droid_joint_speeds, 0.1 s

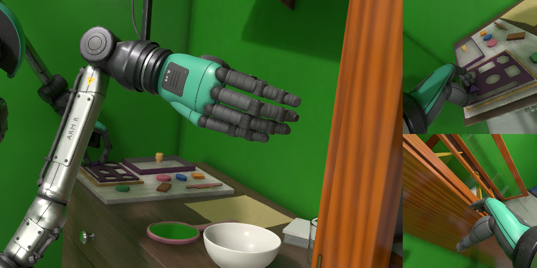R joints 28 25 6 144 -14 -94 109, 486 -361 1190, 98 5 -18, 4 -100 -3, 96, tips 15 -12 123, 21 106 124, 4 106 125, -13 107 122, -28 104 102. L joints 29 118 -79 101 39 9 80, 300 618 822, 8 -11 -99, -92 -39 -3, 22, tips 15 -29 124, 24 -66 125, 6 -66 124, -9 -40 61, -21 -40 56. Torso joints 239. Base. Camera 260 -1123 1312, 18 96 -22, 98 -16 10

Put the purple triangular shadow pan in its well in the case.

[-0.02, 0.00, 0.04, 0.01, 0.03, 0.01, -0.01, 0.00, 0.000, 0.000, 0.000, 0.000, 0.000, 0.000, 0.000, 0.000, 0.000, 0.000, 0.000, 0.000, 0.000, 0.000, 0.000, -0.10, 0.16, 0.12, 0.12, 0.04, 0.01, 0.11, 0.81, 0.000, 0.000, 0.000, 0.000, 0.012, 0.000, 0.000, 0.000, 0.000, -0.010, -0.010, -0.002, 0.000, 0.000, 0.000, 0.000, 0.000, 0.000, 0.00]
